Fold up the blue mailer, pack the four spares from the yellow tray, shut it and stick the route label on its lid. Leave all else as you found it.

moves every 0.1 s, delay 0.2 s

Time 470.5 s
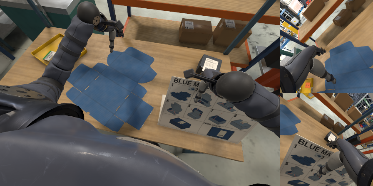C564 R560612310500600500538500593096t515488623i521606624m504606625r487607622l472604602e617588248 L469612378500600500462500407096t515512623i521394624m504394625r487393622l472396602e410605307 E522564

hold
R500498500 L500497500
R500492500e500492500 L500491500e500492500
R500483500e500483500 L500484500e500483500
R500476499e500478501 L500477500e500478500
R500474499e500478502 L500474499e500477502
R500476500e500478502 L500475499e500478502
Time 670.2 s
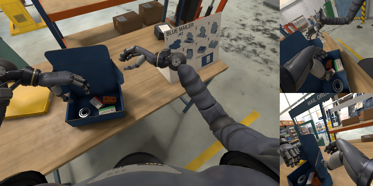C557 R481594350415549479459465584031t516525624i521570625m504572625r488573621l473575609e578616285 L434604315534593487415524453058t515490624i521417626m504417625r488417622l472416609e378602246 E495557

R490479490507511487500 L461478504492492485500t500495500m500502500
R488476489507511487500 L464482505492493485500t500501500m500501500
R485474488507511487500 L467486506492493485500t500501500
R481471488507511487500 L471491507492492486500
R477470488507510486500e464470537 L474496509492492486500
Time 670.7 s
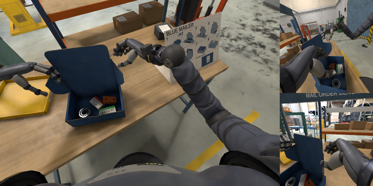C557 R476583345428569503467462586035t515522625i521572625m504572625r488573621l473575609e573612292 L414591317561577481432538437052t515486624i521419626m504418625r488418622l472416609e375599243 E495557

R471472490508510486500e467455543 L478502511491493485500
R466476495508510486500e465447540 L481507512491493485500
R464482501507510486500e458452529 L484513514492492485500
R464487504507510486500e454459519 L485517515492492486500
R465492505507510486500e460457515 L487522516491493486500
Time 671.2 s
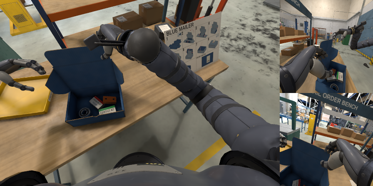C557 R463569341450583526474457587035t515522625i521572625m504572625r488573621l473575609e554594312 L401589322583553481454543422054t515488624i521419626m504418625r488418622l472416609e376600245 E495557

R466494505507510486500e464450512 L489524518491493486500
R468496506507510486500e464447507 L491526518492493486500
R470500506507509487500e468452502 L493524517493493487500
R482508504504505493500e482470500 L496515510495496492500
R494517500501501498500e500486502
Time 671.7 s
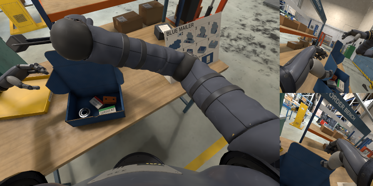C557 R445565344480588544479452585035t515522625i521572625m504572625r488573621l473575609e532568320 L394599332596526487477539411054t515488624i521419626m504418625r488418622l472416609e382605250 E495557

R501522500e507495503
R503522500e508496503
R501522499e505496502
R499521499e505495502
R500513500e502496501
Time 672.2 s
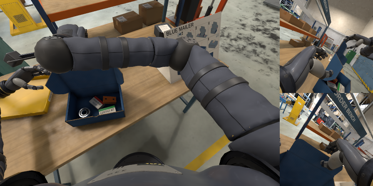C557 R441573346488587548480450584035t515522625i521572625m504572625r488573621l473575609e529559321 L393603334598518489483536408054t515488624i521419626m504418625r488418622l472416609e383606252 E495557

R501504500
hold
hold
Rt500505499i500497500m500496500r500497500l500495500
Rt500506499i500496500m500495500r500496500
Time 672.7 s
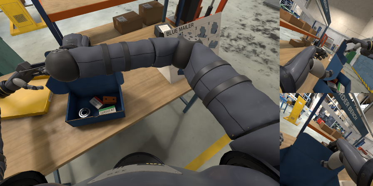C557 R441579346488587548479450584035t515522625i521572625m504572625r488573621l473575609e530557321 L393603334598518489483536408054t515488624i521419626m504418625r488418622l472416609e383606252 E495557

Rt500505500i500496500r500496500l500495500
Rt500503500i500496500m500495500r500496500l500495500
Rt500503500i500496500m500495500r500496500l500495500
Rt499504500i500496500m500495500r500496500l500495500
Ri500496500m500495500r500496500l500495500
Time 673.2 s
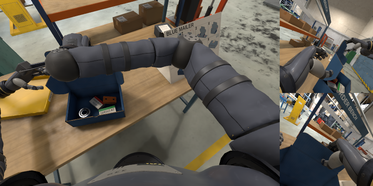C557 R441579346488587548479451584025t516527624i521567625m504567625r488568621l473569609e530557321 L393603334598518489483536408054t515488624i521419626m504418625r488418622l472416609e383606252 E495557

Rt500503500i500496500m500495500r500496500l500496500
Rt500504500i500496500m500495500r500496500l500496500
Rt500504500i500496500m500495500r500496500l500495500
Rt500504500i500496500m500495500r500496500
Rt500504500i500495500m500495500r500496500l500495500
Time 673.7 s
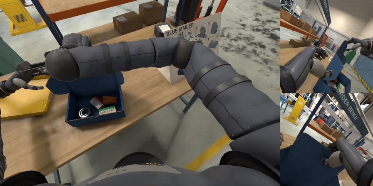C557 R441579346488587548479451584013t515532624i521561625m504559625r488562621l473561609e530557321 L393603334598518489483536408054t515488624i521419626m504418625r488418622l472416609e383606252 E495557

Rt500499500i500495500m500495500r500496500l500501500
Rt500499500i500495500r500496500
Ri500495500r500496500
Rt501511497i500496498m500498499r500493500l500499500
Rt502522493i499493496m500496498l500499500
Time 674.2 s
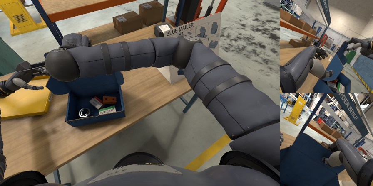C557 R441579346488587548479451584005t515533625i521555626m504551625r488556621l473559609e530557321 L393603334598518489483536408054t515488624i521419626m504418625r488418622l472416609e383606252 E495557

Rt503529488i499490494m501495496
R500500500502500500500t503526489i499491496m501494496r500496498l500499500
R501501496508500502500t503524490m501493496r501494497
R502503492514500504500i499490496m500492496
R502504491517500505500l500499500
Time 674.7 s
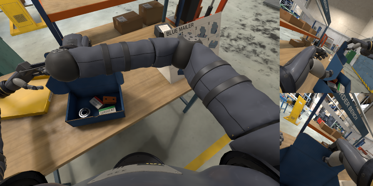C557 R441580346488587548479450584000t515538624i521552624m505551625r487552622l473558609e530557321 L393603334598518489483536408054t515488624i521419626m504418625r488418622l472416609e383606252 E495557

R502505492518501505500e497510498
R502505493518501505500e497516497
R502505493518500505500e498521496
R502506494518500505500e498523495
R502506494519501505500e497523494
